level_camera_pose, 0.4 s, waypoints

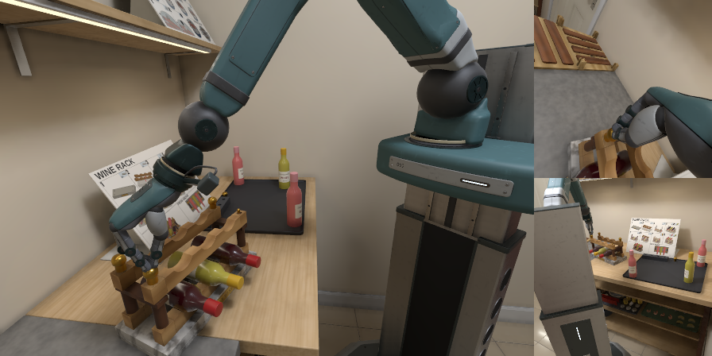R -206 264 360, -2 100 0, -95 -2 -31, 0, tips 14 40 124, 21 48 125, 4 46 124. Base. Camera 462, -1 34 94, 100 4 0
R449566340498600500405498469000t500500500i500500500m500500500 B500500500

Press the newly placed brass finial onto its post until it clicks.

R449556346500600500405500469000t501510497i500498499m500501501
